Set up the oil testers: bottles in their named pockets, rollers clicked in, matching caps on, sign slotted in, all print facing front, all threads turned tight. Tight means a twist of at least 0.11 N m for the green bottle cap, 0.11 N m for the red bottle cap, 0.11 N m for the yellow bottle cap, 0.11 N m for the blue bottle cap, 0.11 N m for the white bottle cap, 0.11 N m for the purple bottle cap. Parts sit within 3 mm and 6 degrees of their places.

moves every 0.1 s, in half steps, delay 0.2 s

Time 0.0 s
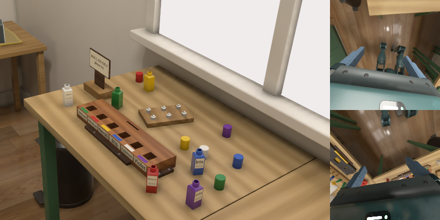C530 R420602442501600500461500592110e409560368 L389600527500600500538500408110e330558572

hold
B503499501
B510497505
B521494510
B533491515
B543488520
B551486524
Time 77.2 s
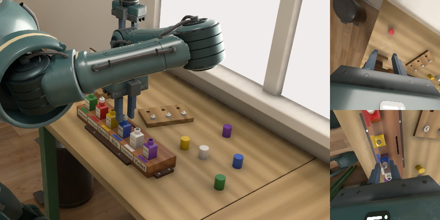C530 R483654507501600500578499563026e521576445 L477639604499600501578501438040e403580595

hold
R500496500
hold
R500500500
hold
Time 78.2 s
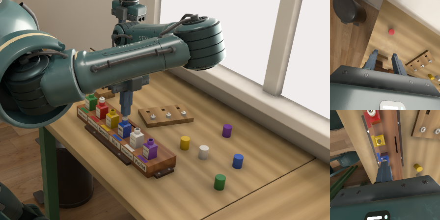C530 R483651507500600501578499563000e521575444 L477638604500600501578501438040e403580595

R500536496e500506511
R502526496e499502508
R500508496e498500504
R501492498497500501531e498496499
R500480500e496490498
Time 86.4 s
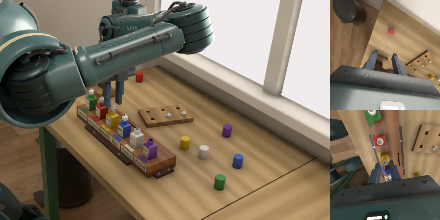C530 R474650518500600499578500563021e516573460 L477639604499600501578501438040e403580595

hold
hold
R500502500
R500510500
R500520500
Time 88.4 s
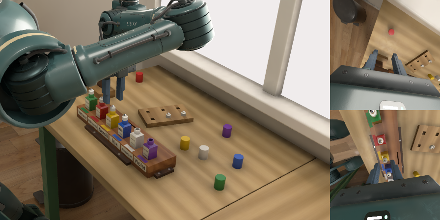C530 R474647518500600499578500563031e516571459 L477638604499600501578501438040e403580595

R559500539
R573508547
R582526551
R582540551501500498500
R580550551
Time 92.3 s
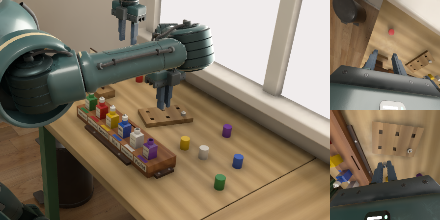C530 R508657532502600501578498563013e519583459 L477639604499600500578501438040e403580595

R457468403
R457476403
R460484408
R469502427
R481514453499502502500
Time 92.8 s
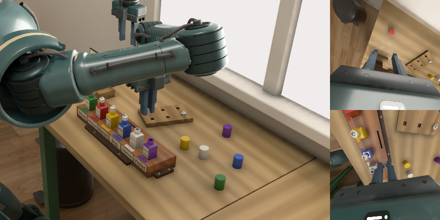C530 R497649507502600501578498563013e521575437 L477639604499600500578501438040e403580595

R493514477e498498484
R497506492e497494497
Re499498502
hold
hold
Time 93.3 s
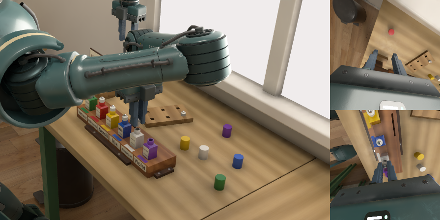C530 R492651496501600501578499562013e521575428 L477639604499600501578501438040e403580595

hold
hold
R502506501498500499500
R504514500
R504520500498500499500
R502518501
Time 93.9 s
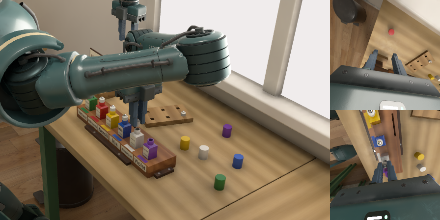C530 R492651496501600501578499562013e521576429 L477638604499600501578501438040e403580595

R500512500
R500504500
hold
hold
R500502500500500500513
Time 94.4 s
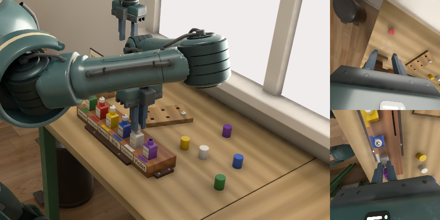C530 R493654496501600500578499562013e522577430 L477638604499600501578501438040e403580595

hold
R500500500
hold
R500490500
R500474500499500502500
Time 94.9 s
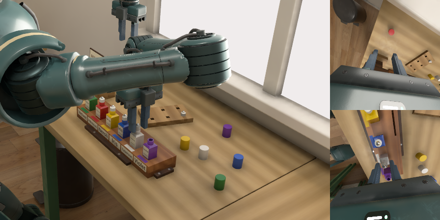C530 R493654496501600500578499562026e522577430 L477639604499600501578501438040e403580595

R498470499499500502474
R500482500
hold
hold
hold
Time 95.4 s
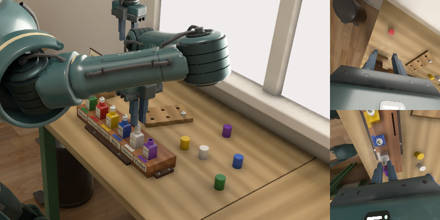C530 R492650496501600499578500563010e521575429 L477638604499600501578501438040e403580595

hold
R500506500
R500514500
R500522500
R498530499
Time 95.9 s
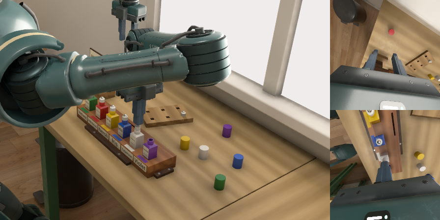C530 R493650496501600500578500562000e521576429 L477638604499600501578501438040e403580595

R499536497
hold
R500524496
R499506497
R501490498499500502531
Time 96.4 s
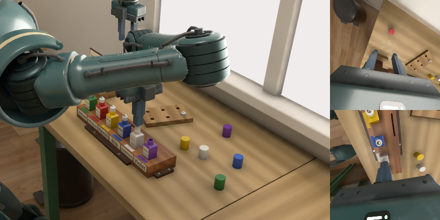C530 R492651496501600501578499562000e521576429 L477638604500600501578501438040e403580595

R500478500
R500476500
R500484500
Re497490501
hold
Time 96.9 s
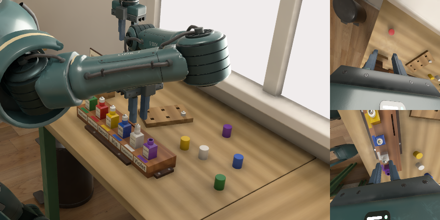C530 R492647496501600500578500562026e521575428 L477638604499600501578501438040e403580595

hold
hold
R510500517
R523500536
R539504561
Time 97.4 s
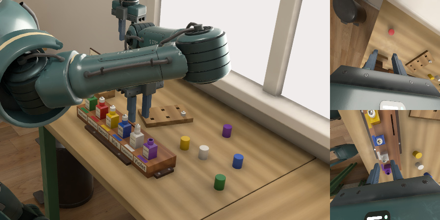C530 R493647496501600500578500562031e521574428 L477638604499600501578501438040e403580595

R549510578
R555522589
R555532589e497520577
R555538588e492520577
R554538587e490528578
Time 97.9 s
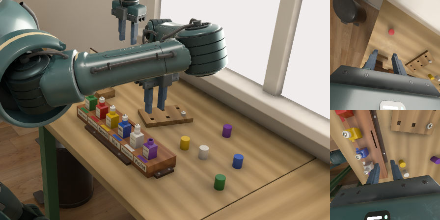C530 R504650514500600500578500562031e521576441 L477638604499600501578501438040e403580595

R555538588
R555540588
R554540587
R549538583
R540534563
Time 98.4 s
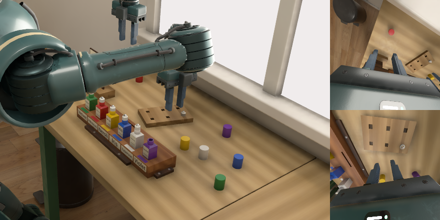C530 R518660537500600499578501562031e518585461 L477638604499600501578501438040e403580595

R525530542
R513516519
R506506507
hold
hold
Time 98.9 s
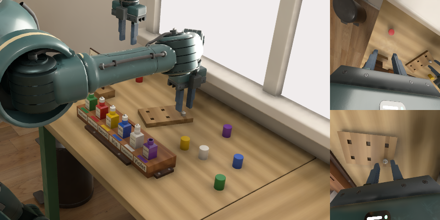C530 R525666548500600500578500562031e512594476 L477639604499600501578501438040e403580595

hold
R500512500501500498500
R500524500
R500530500
R499526502
R500518500
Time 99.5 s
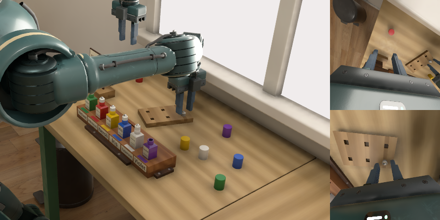C530 R525669549501600500578499562031e512595476 L477638604499600501578501438040e403580595

hold
hold
R500502500501500498469
hold
hold
hold
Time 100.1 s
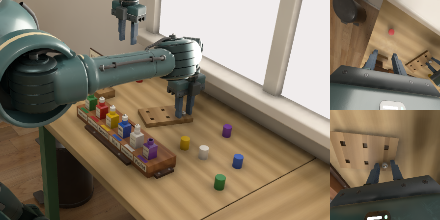C530 R525672549501600501578499563031e512597477 L477638604499600501578501438040e403580595

R500502500
hold
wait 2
R500482500
R499460497
R492440479499500502500
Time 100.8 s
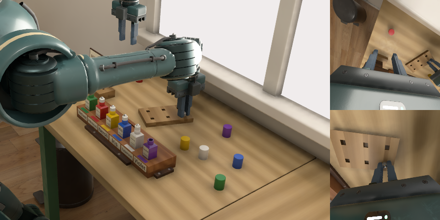C530 R525672549502600501578498563013e512597476 L477638604499600501578501438040e403580595

R481438453
R473448423
R464464403e535452406
R459472395e528456401
R459474395e520464404
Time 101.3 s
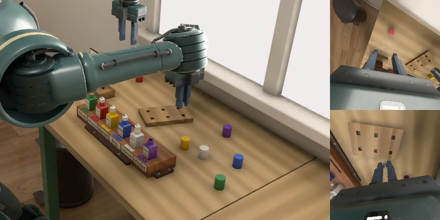C530 R522659540502600501578498563013e517587466 L477639604499600500578501438040e403580595

R461474395
R461474395
R461474395
R461474394
R461480394
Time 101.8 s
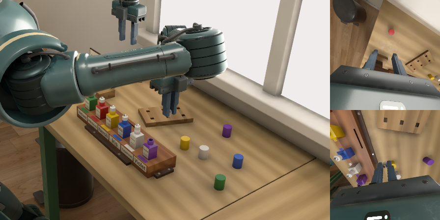C530 R512652513501600501578498563013e522578440 L477639604499600500578501438040e403580595

R462488398e485498404
R472502420e486504428
R484512447497500501500
R494512473
R497506492
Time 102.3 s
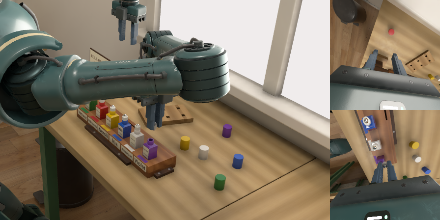C530 R502648487501600501578498563013e520578415 L477639604499600500578501438040e403580595

hold
hold
hold
R500506500
R500510500
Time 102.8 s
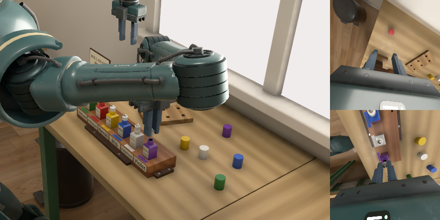C530 R501650484501600500578499563013e519579413 L477639604499600501578501438040e403580595

R500514500
R498514499
R498516499
R500514500
R500510500
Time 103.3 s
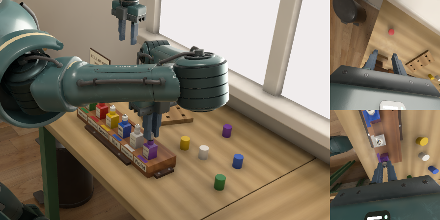C530 R501653484501600500578500562013e519580413 L477639604499600501578501438040e403580595

R500504500
hold
hold
R500502500500500500513
hold
hold
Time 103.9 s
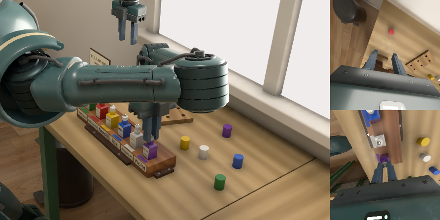C530 R501654484501600500578499563014e520580414 L477638604499600501578501438040e403580595

hold
R500490500
R500474500
R498470499502500501474
hold
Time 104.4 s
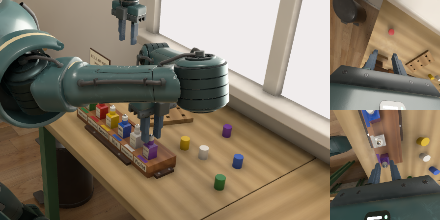C530 R501653484501600500578499563026e520580414 L477639604499600501578501438040e403580595

R500496500500500500500
hold
hold
hold
R500506500
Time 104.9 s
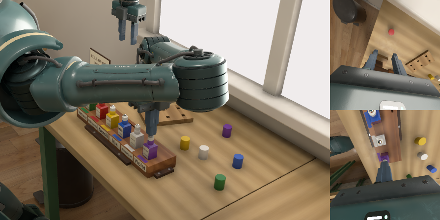C530 R501650484501600500578499563000e519579412 L477639604499600501578501438040e403580595

R500514500
R500522500
R499534497
R499538497
hold
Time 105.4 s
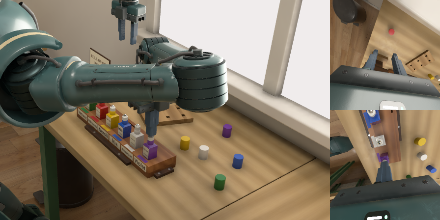C530 R501651484502600501578498563000e519580413 L477638604500600501578501438040e403580595

R499526497
R500508496e498498504
R499494497498500504531e497490497
R498482499499500502500
R500476500
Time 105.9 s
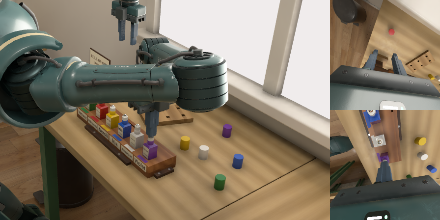C530 R501651484501600500578499563000e519579413 L477639604499600501578501438040e403580595

R500482500
hold
hold
hold
hold
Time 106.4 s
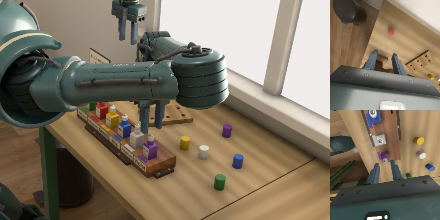C530 R501647484501600500578499562031e519578412 L477638604499600501578501438040e403580595

R520500509500486500513
R543500517500468500500
R570506529500446500500
R587518536500432500500
R594538539500428500500e513516536
R591554538501430498500e513518541
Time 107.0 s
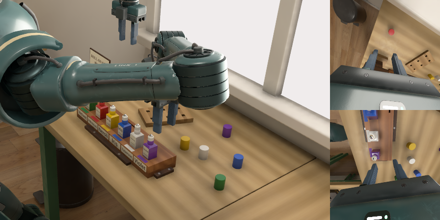C530 R512648488501600500558499581044e519579414 L477638604499600501578501438040e403580595

R587560536501432498500
R583560534501434498500
R565552526501448498500
R541540516501466498500
R518522508
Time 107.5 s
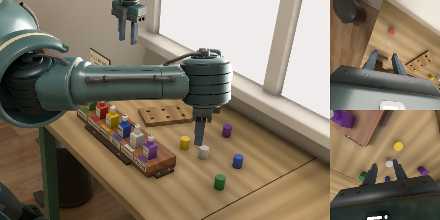C530 R534661498501600500501500600044e523585425 L477638604499600501578501438040e403580595

R505508502500496500500
hold
R500500500
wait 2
R500518500
R500534500
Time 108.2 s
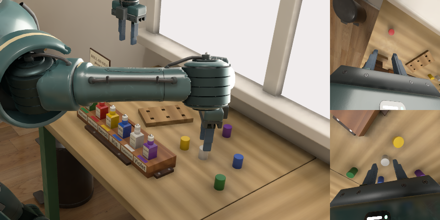C530 R538665499501600500491500600044e523588428 L477638604499600501578501438040e403580595

R500544500
R499540502
R499524502
R500508500
hold
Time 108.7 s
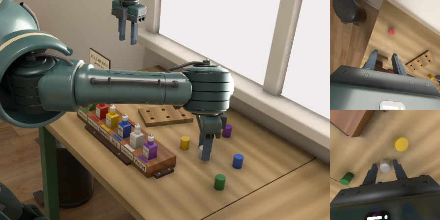C530 R538674500501600500491500600044e524591430 L477639604499600501578501438040e403580595

R501500498501500498460
R500500500501500498460
R500500500500500500460
R500500500500500500465
R500500500
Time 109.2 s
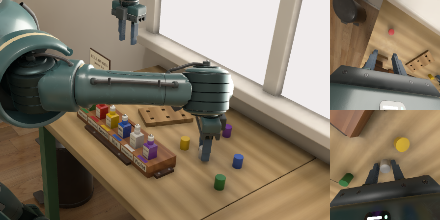C530 R538674499502600501491500600031e524592430 L477638604499600501578501438040e403580595

hold
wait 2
R496480500499494502500
R485458500501484503500
R460438498501460503500
R434430495499434502500e494464478
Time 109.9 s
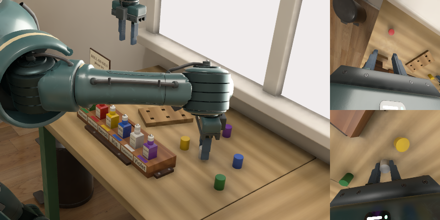C530 R537673499501600500490500599025e524591430 L477639604499600501578501438040e403580595

R417430494500414500500e493462482
R407436494500406500500e493466486
R404440491500402500500
R405440493500402500500
R403446492500400500500
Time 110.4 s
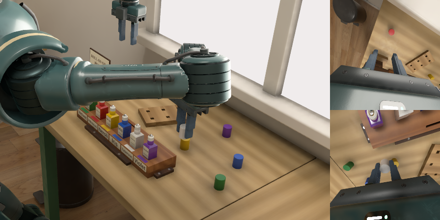C530 R520656498501600501436500577025e522583424 L477639604499600500578501438040e403580595

R405458493499402502500e496476514
R420480493499418502500
R439498495499440502500
R466510498499468502500
R489512500
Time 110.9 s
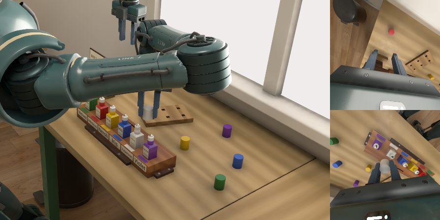C530 R497644496500600501400500503025e521577425 L477638604499600501578501438040e403580595

hold
R502504501500500500500
hold
hold
hold
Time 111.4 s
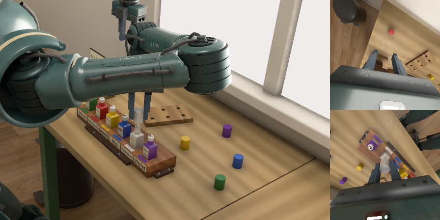C530 R492646496499600500401499488025e522578427 L477639604499600501578501438040e403580595

R500508500501500498500
R499516502
R497524501503500499500
R500526500
R500526500
R500524500500508500500
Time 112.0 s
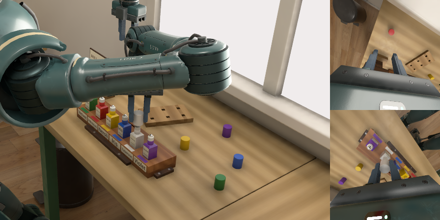C530 R492649496500600501401501488025e522580428 L477639604499600501578501438040e403580595

R500516500500548500500
R500506500499592502500e498494504
R500506500499618502500
R500506500499624502500
R500506500501624503500e498496499
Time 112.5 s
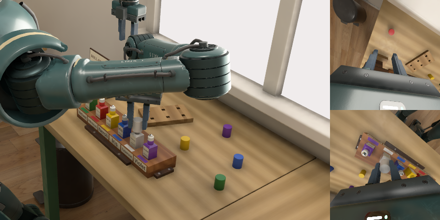C530 R492653496501600501402500519025e523581428 L477638604500600501578501438040e403580595

R499506502501624503500
R497506501501624503500
R497506501501624503500
R499506502503622503500e499496497
R499506502503624503500
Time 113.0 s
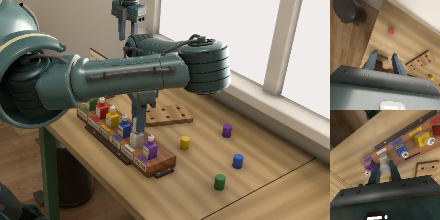C530 R493654496501600500473500596025e522580429 L477638604499600501578501438040e403580595

R498506504503624503500
R498506504504624502500
R498506504504622502500e499500502
R498506504504622502500
R500506504504624502500
